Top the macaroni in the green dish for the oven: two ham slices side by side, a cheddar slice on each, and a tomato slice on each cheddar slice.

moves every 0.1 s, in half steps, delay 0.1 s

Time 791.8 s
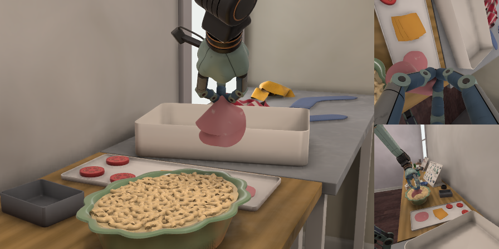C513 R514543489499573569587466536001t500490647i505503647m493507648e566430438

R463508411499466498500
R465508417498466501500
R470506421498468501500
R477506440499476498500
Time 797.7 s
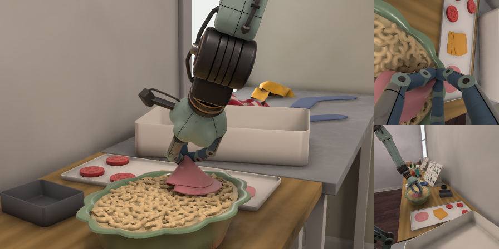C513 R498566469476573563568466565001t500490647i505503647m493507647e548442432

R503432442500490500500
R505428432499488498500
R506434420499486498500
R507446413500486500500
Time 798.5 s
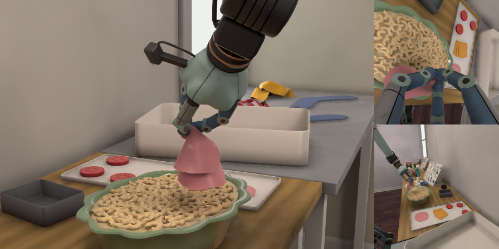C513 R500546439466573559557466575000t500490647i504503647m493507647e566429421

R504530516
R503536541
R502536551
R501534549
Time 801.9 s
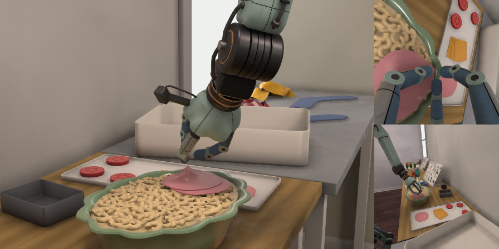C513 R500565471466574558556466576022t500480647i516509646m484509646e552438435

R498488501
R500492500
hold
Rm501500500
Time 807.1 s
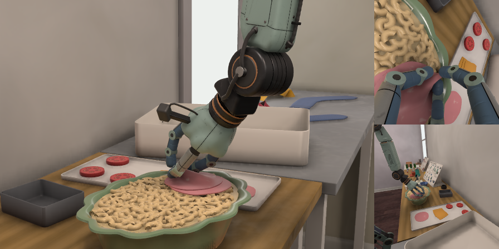C513 R494572470448573545534469589011t500486646i511506647m489509646e547443440

Rt500504500i495497500m503496500
Rt500504501m503496500
Ri495497500m503495500
Rt500505500i493497499m504495500
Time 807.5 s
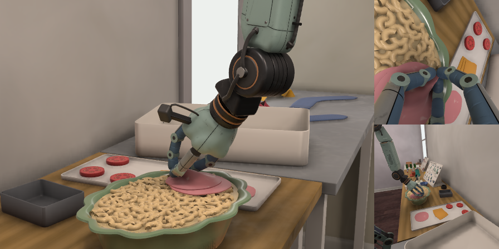C513 R495572470448573545534469589004t500490647i508504648m491508647e547443440

R499506503t500502499i495498497m502496498
R499500503t500507497i489494494m509492495
R499494503t500512494i483491490m514489491
R501484502t500514493i481490488m517488489
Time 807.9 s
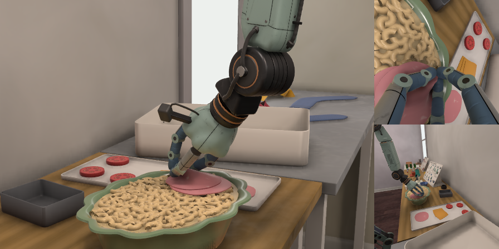C513 R495572470449573545534469589002t500491648i507503648m491507648e548443440

R504474498t500511495i485493492m513491492
R503462496t500507496i490496494m510493494
R503450496
R503436494
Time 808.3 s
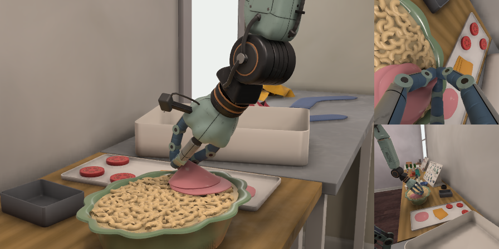C513 R495567470449573545534469589001t500492648i506502648m491506648e553439439

R503424494
R504422495t500508497m510493495
R504426495
R503442496
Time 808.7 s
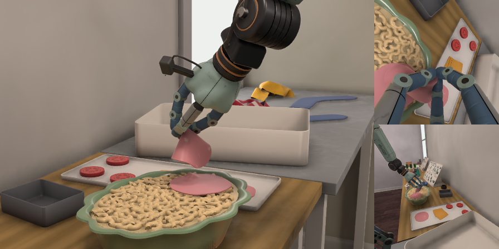C513 R496551469449573545534469589001t500492647i506502648m491506648e567429436

R501462497
R500482500
R500494500
hold
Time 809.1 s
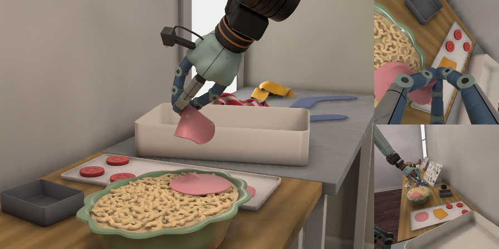C513 R497542468449573545534469589001t500492648i506502648m491507648e576425434

hold
hold
hold
hold
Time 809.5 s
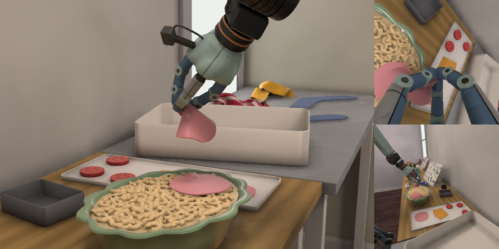C513 R497542468449573545534469589001t500492648i506502648m491507648e576425434

hold
hold
hold
hold
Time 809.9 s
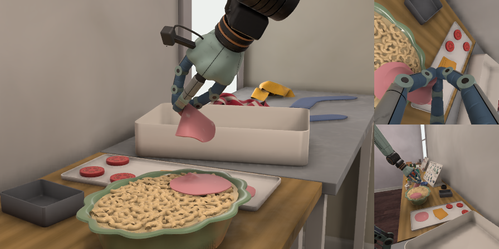C513 R497542468449573545534469589001t500492648i506502648m491507648e576425434

hold
hold
hold
hold
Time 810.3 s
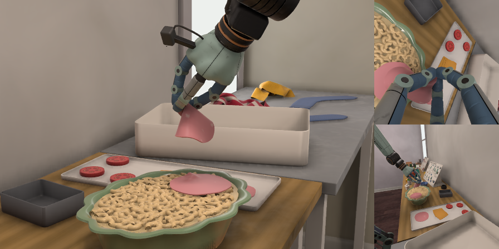C513 R497542468449573545534469589001t500492648i506502648m491507648e576425434

hold
hold
R504502469500502500500
R508504433502504499500
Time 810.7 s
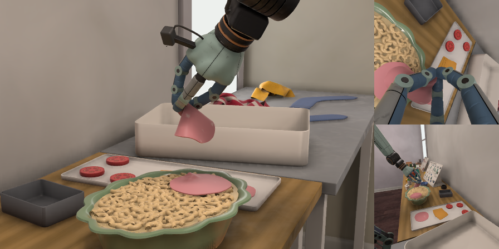C513 R497542468449573545534469589001t500492648i506502648m491507648e576425434

R510506407502504499500
R511508395502504499500
R511510391502506499500t500508496i489495494m511492494
R511508391504506498500t500509495i487494493m512491493
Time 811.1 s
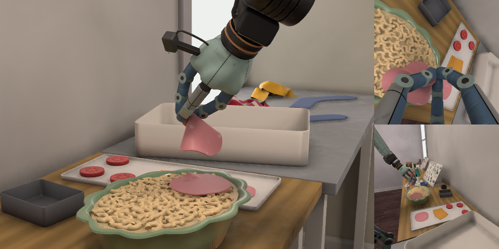C513 R499543450450573548537468587001t500492648i506502648m491507648e575425428

R510508393501504497500t500510495i486493492m513491492
R510510398501504497500t500511494i484493491m515490491
R504512417502504499500t500512493i483492489m516489489
R495516444t500513492i482491488m517488488
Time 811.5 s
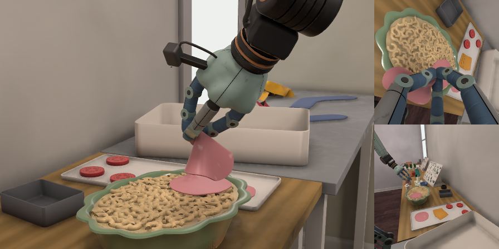C513 R502545427453573551540466585001t500492648i506502648m491507648e570427418

R483526484499502498500t500512494i484492490m515490490
R472534515t500508496i488495493m511492493
R466538534t500507497i490496495m510493495
R466538538i490496494
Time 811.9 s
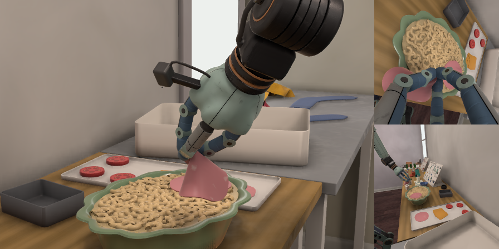C513 R499551421455573552541465584001t500492647i506502648m491506648e563431413

R468538539t500509496i488495493m511492493
R469536536t500510495i487494492m513491492
R469534536t500511494i485493491m514490491
R469530536t500510495i487494492m513491492
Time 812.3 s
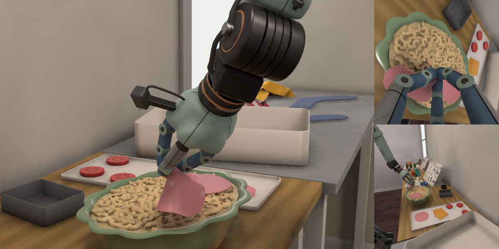C513 R491559429455573552541465584001t500492648i506502648m491506648e554437415

R471522535t500507496i490496494m510493494
R474516532
R475512529
R475510529
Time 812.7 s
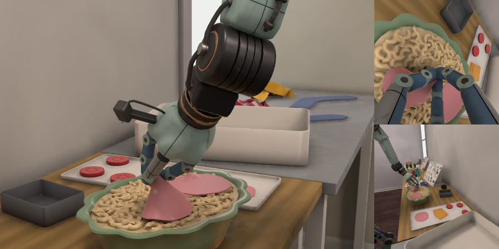C513 R485564437455573552541465584001t500492647i506502648m491506648e548441418

R475508529
R479508525
R488504515
hold
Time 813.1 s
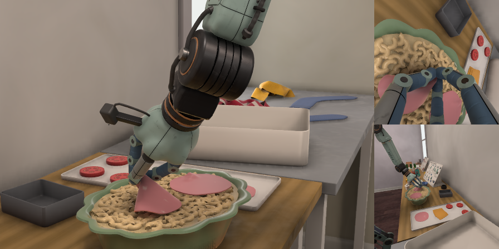C513 R480566443455573552541465584001t500492647i506502648m491506648e545444421

hold
hold
R510476484498494501500
R520450465498488501500
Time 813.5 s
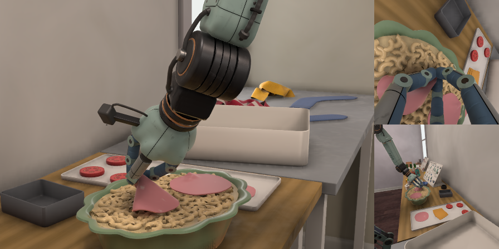C513 R479566443454573552540465585001t500492647i506502648m491506648e545444422

R530432448500484500500
R536428439500482500500
R538434430500482500500t500509496i488495493m511492493
R541448427500482500500t500510495i487494492m513491492
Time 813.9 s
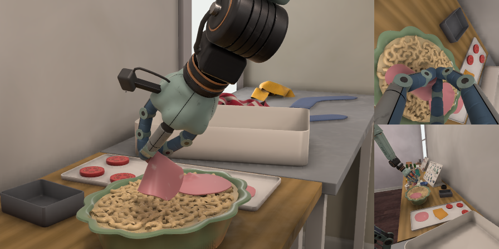C513 R486551431448572545530466589001t500492647i506502648m491506648e558434420

R541470427500482500500t500511495i485493492m514491492
R538492435500486500500t500512494i484492490m516490490
R525510458499490498500t500513493i483492489m517489489
R511520483t500512494i484492490m516490491
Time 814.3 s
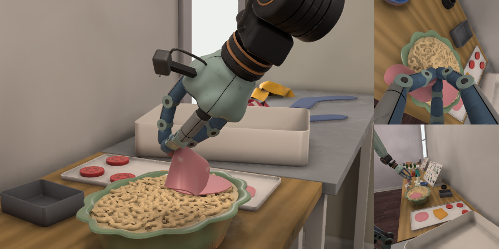C513 R495546416443572539519466592000t500492647i506502648m491506648e569428417

R494528514t500508496i488495494m511492494
R483534536i490496494m510493494
R478538545
R480536544m510493494
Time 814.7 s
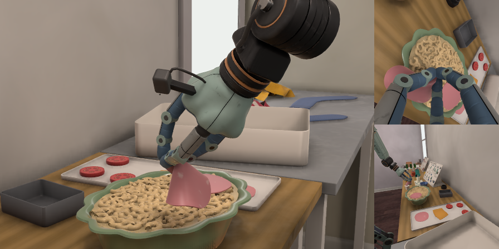C513 R493553420443573538518466592001t500492648i506502648m491506648e564430416

R481536541
R481534541
R481530541
R481526541
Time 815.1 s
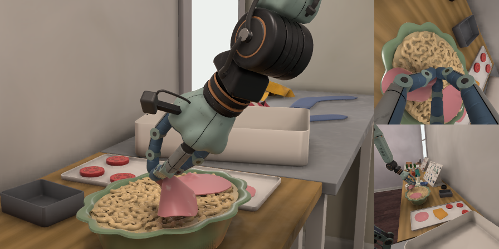C513 R488560430443573538518466592001t500492647i506502648m491506648e556435419

R482520539
R484516533
R484512533
R484510533
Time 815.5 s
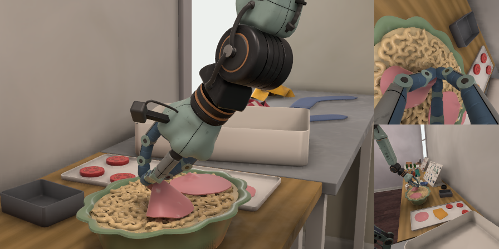C513 R484564437443573538518466592001t500492647i506502648m491506648e551439423

R485508532
R488506529
R493502517
hold
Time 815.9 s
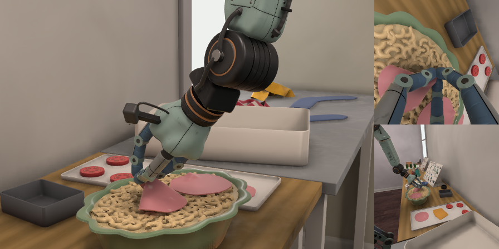C513 R481566444443573538518466592001t500492647i506502648m491506648e549440426

R500500500
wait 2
R491478500499496498500
R482458500496492497500
R467458497495490496500
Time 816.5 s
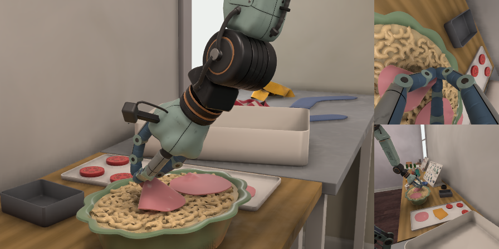C513 R480564444443573537517466592001t500492647i506502648m491506648e550440427

R453476493496490493500
R443490487497492495500
R445502486497492495500
R462514488498494496500
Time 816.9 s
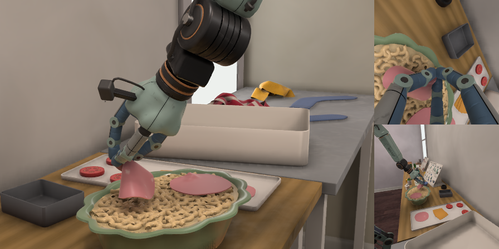C513 R471558443443576532509468594001t500492647i506502648m491506648e552438428

R483526493499496498500
R504530495
R520530499
R527522500
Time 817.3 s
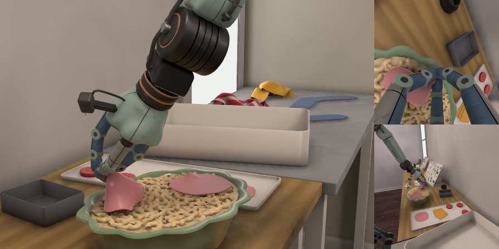C513 R467563441444578529505468595001t500492647i506502648m491506648e547442428

R529512499
R529506499
R527502500
R516500501
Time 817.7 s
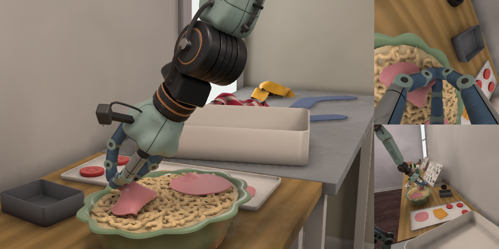C513 R473566440444577529505468595001t500492647i506502648m491506648e547442428

hold
hold
hold
R495500507
R489500517
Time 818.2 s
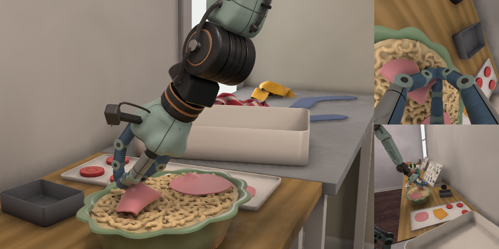C513 R475567441444577529505468595001t500492647i506502648m491506648e548441428

R486500521
R488500520
R488500520
R489500517
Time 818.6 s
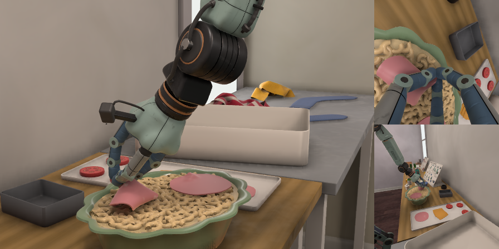C513 R472567444444577529505468595001t500492647i506502648m491506648e547442430

R492502511
hold
R500500500
hold
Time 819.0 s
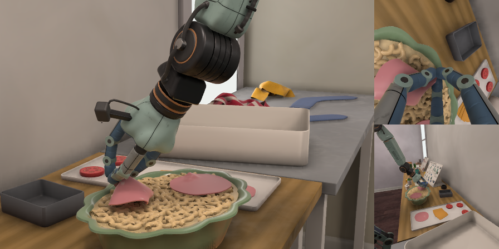C513 R470567447444577529505468595001t500492647i506502648m491506648e547443431

hold
R498478501
R496456500
R499446489
R505450475
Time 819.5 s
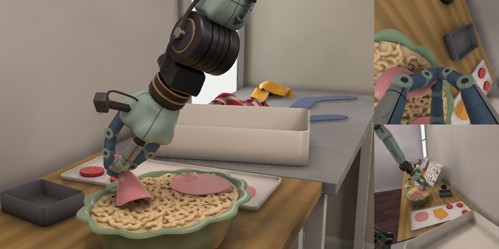C513 R470562447444577529506468595001t500492647i506502648m491506648e550440431

R513466460
R521484449
R523496445
R522502448
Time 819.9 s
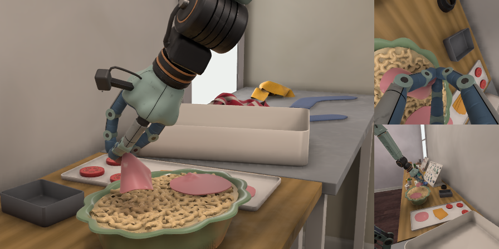C513 R473554439444577529505468595001t500492647i506502648m491506648e556435427

R518512461
R513522482
R506530503
R499532521
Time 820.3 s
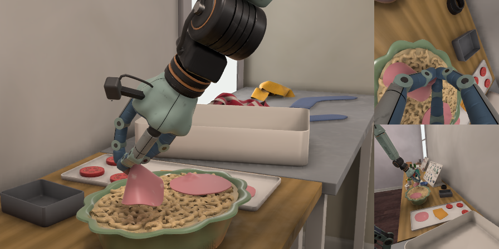C513 R477557431444577529506468595001t500492647i506502648m491506648e556435424

R497528529
R497524529
R496516527
R496512522
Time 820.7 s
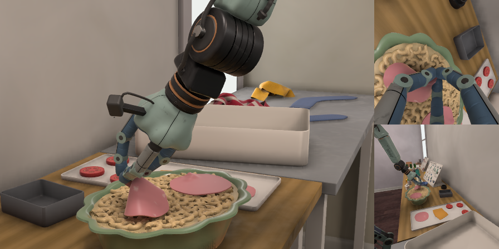C513 R477563436444577529506468595001t500492647i506502648m491506648e551438426

R498510522
R497508520
R498504513
R500502504
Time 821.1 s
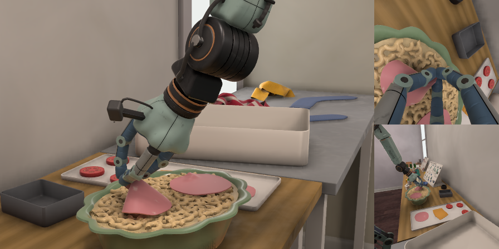C513 R476565441444577529505468595001t500492647i506502648m491506648e549440428

hold
hold
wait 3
R498498501t500507497
R496498502t500505498i493498496m508495496
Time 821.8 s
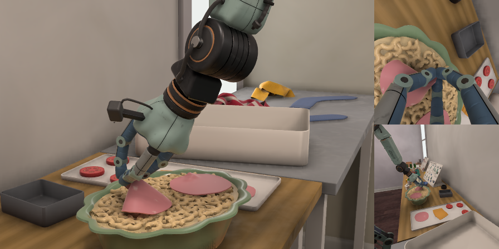C513 R476565441444577529505468595001t500492647i506502648m491506648e549440428

R496496502t500494499i504504498m498500498
R496496502t500497499m500499498
R495494503t500487499i515510499m489506498
R495492503t500482499i518511500m483509499
